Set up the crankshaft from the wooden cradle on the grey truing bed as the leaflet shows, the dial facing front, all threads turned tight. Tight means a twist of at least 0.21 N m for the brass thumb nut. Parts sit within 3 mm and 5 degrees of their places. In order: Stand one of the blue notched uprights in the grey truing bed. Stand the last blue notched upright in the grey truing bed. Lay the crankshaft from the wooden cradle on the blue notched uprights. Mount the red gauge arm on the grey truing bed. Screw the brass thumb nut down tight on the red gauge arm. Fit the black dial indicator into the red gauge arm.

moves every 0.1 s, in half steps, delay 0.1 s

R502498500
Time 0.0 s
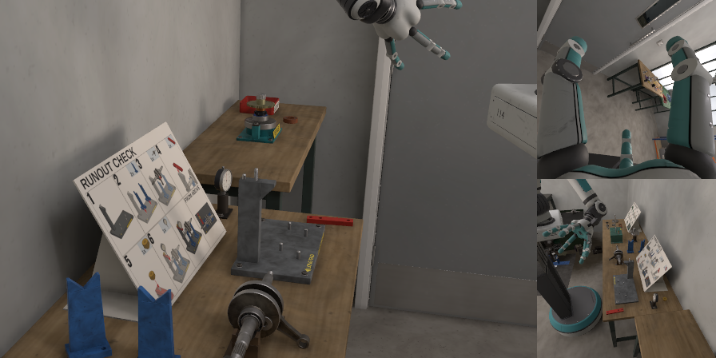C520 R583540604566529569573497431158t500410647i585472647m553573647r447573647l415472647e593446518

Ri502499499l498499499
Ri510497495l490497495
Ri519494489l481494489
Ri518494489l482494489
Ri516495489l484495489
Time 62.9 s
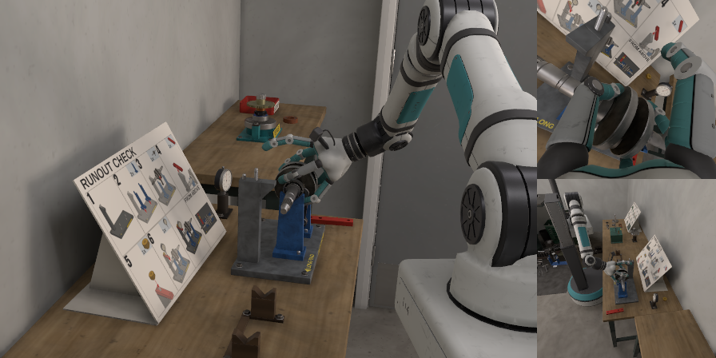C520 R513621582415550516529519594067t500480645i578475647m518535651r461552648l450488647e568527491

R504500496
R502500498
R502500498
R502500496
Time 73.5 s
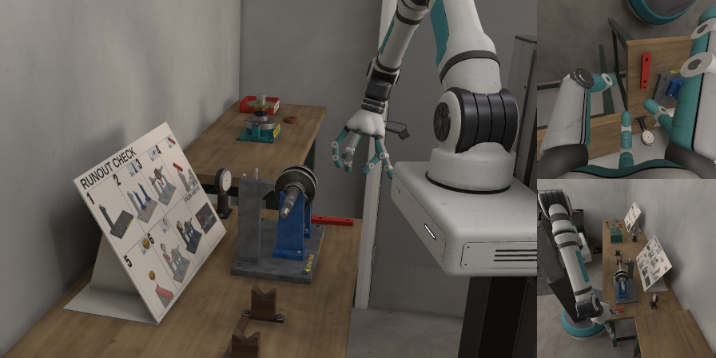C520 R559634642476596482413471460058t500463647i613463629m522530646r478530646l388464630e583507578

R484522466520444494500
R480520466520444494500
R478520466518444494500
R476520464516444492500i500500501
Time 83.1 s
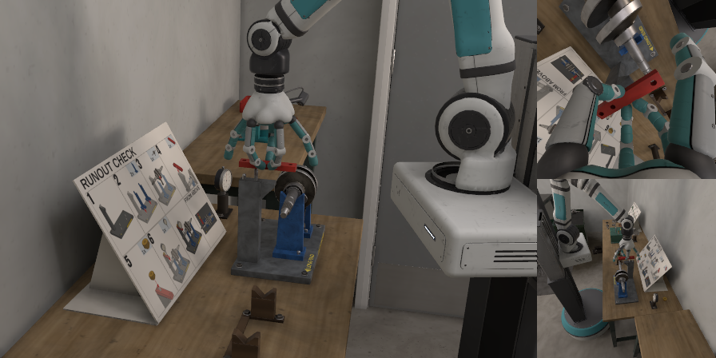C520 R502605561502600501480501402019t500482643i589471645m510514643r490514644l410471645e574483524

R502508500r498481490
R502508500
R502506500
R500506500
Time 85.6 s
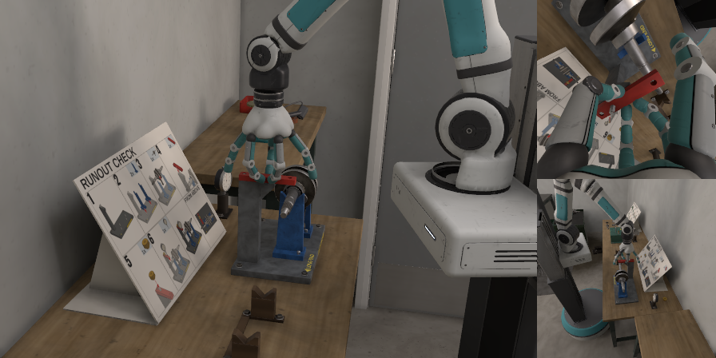C520 R502612561502600501480501402019t500482643i589471645m511514643r490514643l410471645e570484526

Rt500499500m501500500r499500500
Rm501500500r499500500
Rm501501500r499501500
Rt500500499m501501500r499501500
Rt500497500i502499499m503503500r497503500l498500499
Rt500490501i510497495m507509501r492509501l490497495
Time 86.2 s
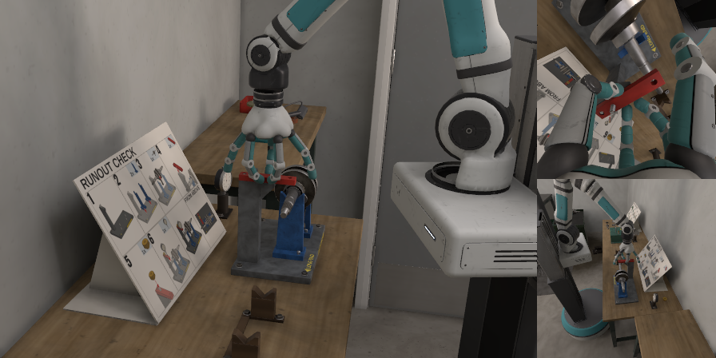C520 R502612561502600501480501402024t500479643i589471645m512516643r489516644l410471645e570484526

Rt500484503i516495491m509512503r490512502l487496492
Rt500488502i515495490r492511502l487496492
Rt500493502i512496491m504507502r495507502l488496491
Ri509497493
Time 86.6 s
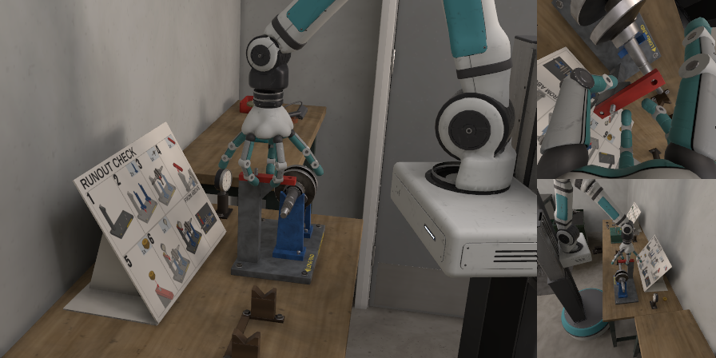C520 R502612561502600501480501402054t500464646i606466635m521528646r479528646l396466636e570484526

Rm501502501l493497494
Ri503498497
Ri501499499l497499497
Rl498499498
Ri502499498l498500499
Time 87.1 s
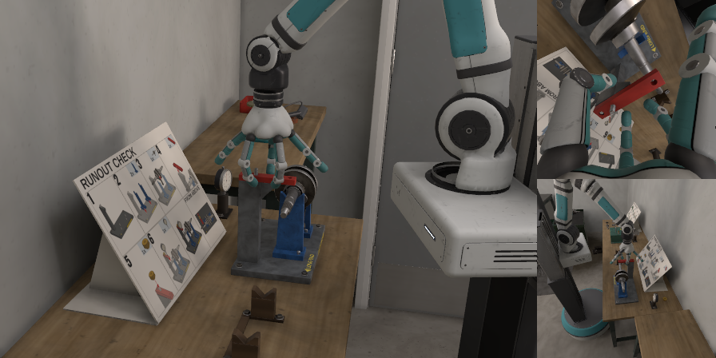C520 R502612561502600501480501402057t500463647i611464630m522530647r479529647l389464630e570484526

R502494500i501500499l499500500
R502472500
R502450502l501500500
R502438502
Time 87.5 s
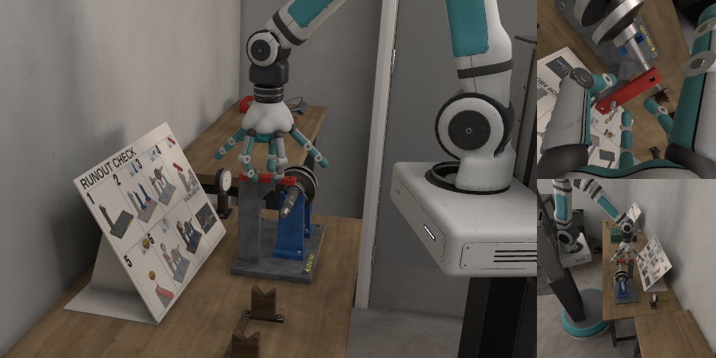C520 R502608561502600501480501402057t500463647i612464630m522530647r479529647l387463629e571483525

R502442500l499500499
R502466500l496499496
Rl496499496
hold
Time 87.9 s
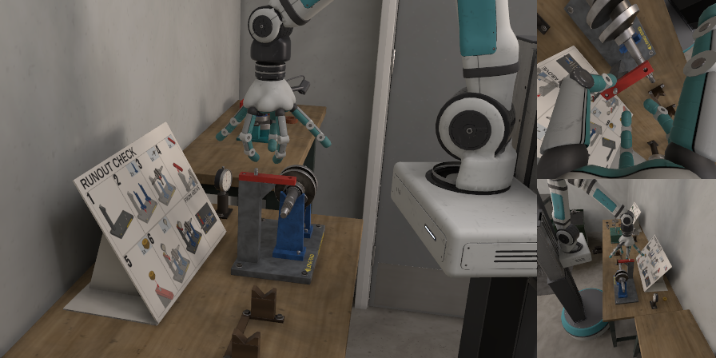C520 R502599561502600501480501402057t500463647i612464630m522530647r479529647l389464631e578482522

hold
R500498500l498499498
Rt500507502i488505510m498498502r502498502l509504507
Rt500529500i459516524m497496506r504497506l538516522
Rt500548492i431526526m494493508r508494508l566527524
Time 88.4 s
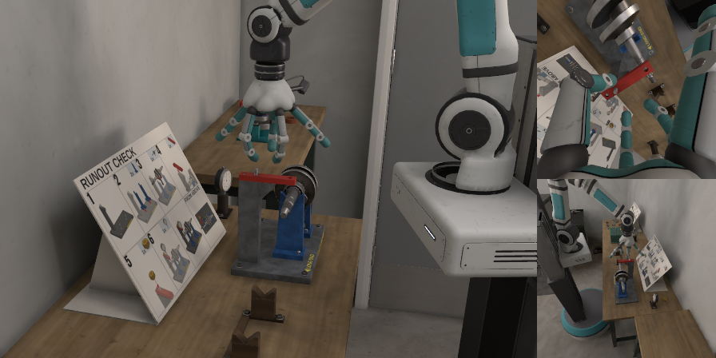C520 R502599561502600501480501402056t500465647i611464631m522530647r479529647l391465633e577482522

Rt500551483i426528516m496495507r506497507l564527515
Rt500535483m495494502r506495502l539516504
Rt500517489m497496500l518507499
Rm497496499r503496499l507502499
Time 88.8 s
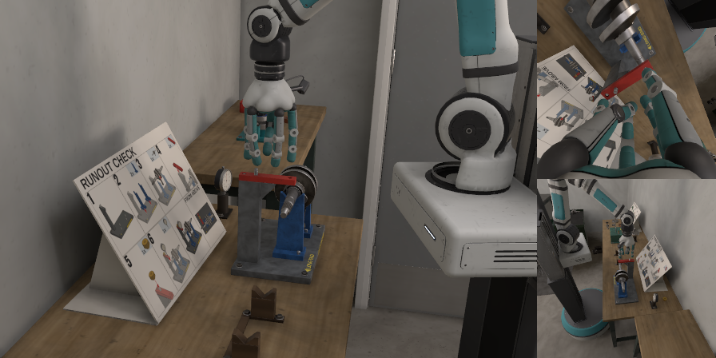C520 R502599561502600501480501402037t500519635i537493657m518525656r485526656l463495657e577482522

Rt500498502i493501496m497496496r502496497l508502496
Rt500493505i493499483m496494484r502494484l507499485
Rt500483512i497497465m498497466r500496466l504496465
Rt500480512i504495459m504505459r497501459l497494457
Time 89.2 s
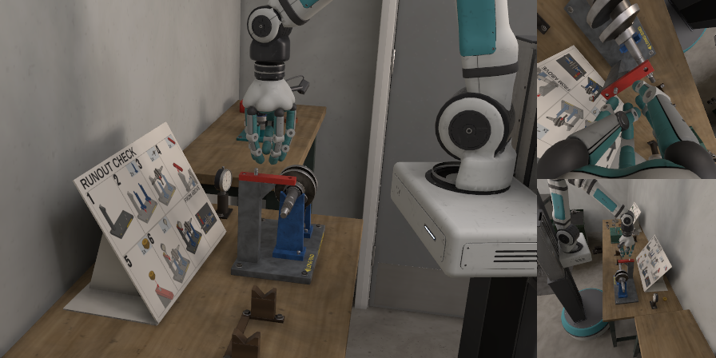C520 R502599561502600501480501402026t500521634i521497651m512517650r489518651l479499652e577482522

Ri509495470m504507469r496506471l493494471
Rm501505486
Rt500495503i504498495m502504497l495498497
Rm501502498r498502497l497499497
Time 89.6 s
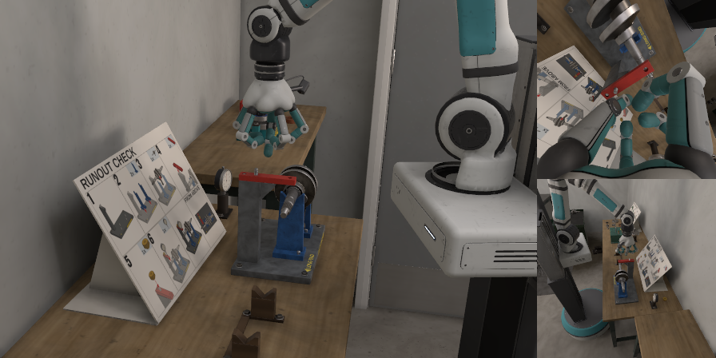C520 R502599561502600501480501402018t500502645i524492610m515520611r486520612l477493612e577482522

R502500506500502502500i501500499r499501497l498499497
R506500528498506504500
R512500550496512508500m500500499l500500499
R518496566494518514500
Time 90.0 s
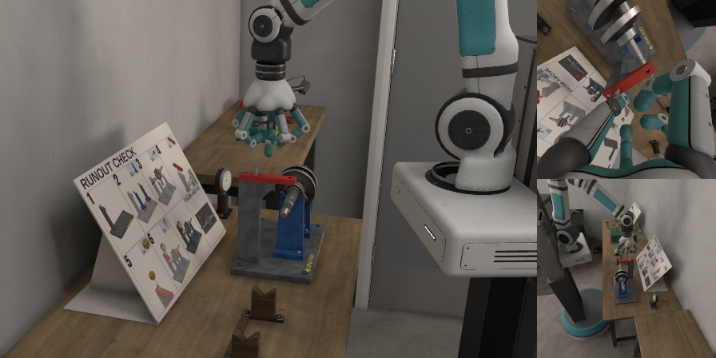C520 R502599563500600500478500403020t500500647i526492608m516522609r484522609l474491609e577482522

R520492572492524518500
R522492570490528518500
R524494566488528518500
R524494564488528518500
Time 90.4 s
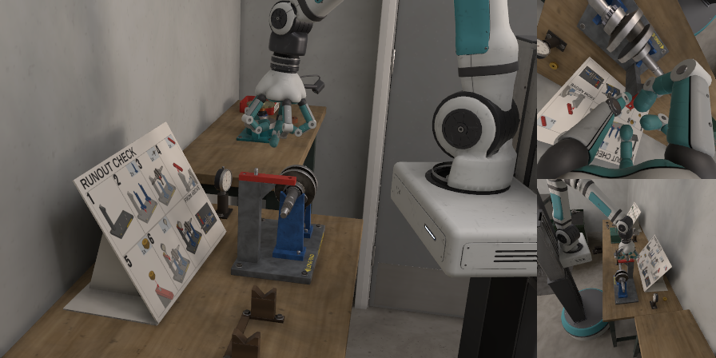C520 R506598580486599494459489409020t500500647i526492608m516522608r484522609l474492609e579482526

R526494562488528518500
R528496564488528518500
R530500566486528516500
R532508566484528516500
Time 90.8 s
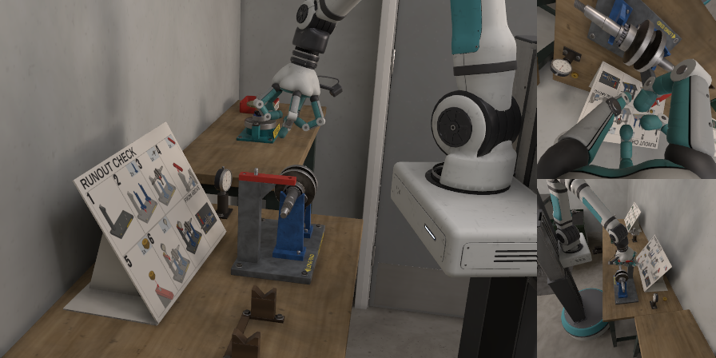C520 R511597592472595489445475420020t500500647i526492608m516522608r484522609l474492609e579483530

R532514566486528516500
R532520562486528516500
R532526556484528516500
R530534552484526514500
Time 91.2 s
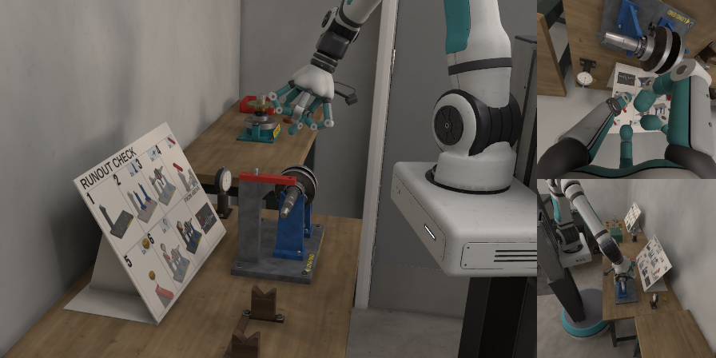C520 R518600609456589485433457440020t500500647i526492608m516522608r484522609l474492609e578486544

R528538548484526514500
R526542542482526516500
R524546536482526516500
R524554534482526516500
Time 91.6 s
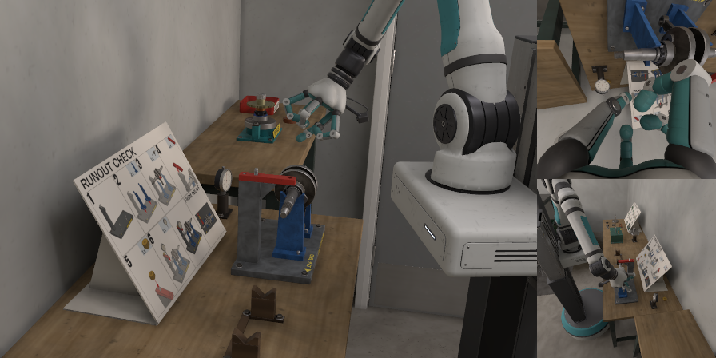C520 R523608618445582483429443458020t500500647i526492608m516522608r484522609l474492609e578490554

R522558532482524514500
R520558526484520512500
R514552516488514510500
R506532498494508506500
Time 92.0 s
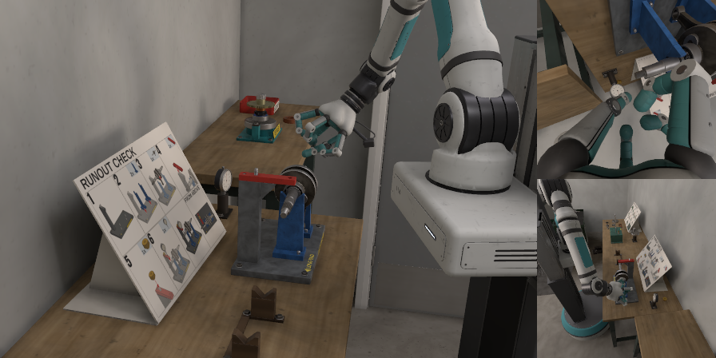C520 R528622626432572483431430481020t500500647i526492608m516522608r484522609l474492609e581501572

R500512484
R498502486
hold
hold
